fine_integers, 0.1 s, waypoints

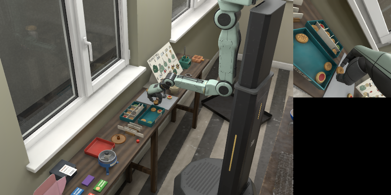R 498 32 66, 6 -30 -95, 98 22 -1, 16, tips 19 32 149, 20 80 150, 8 53 79, -13 51 70. Camera -584 1530 1321, 51 -66 -55, -79 -61 -1
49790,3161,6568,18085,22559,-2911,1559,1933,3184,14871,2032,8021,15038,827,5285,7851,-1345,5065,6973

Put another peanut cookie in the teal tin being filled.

48482,5886,6660,23037,18093,-3686,0,2013,3857,14748,2111,7359,14910,821,5287,7841,-1343,5068,6963
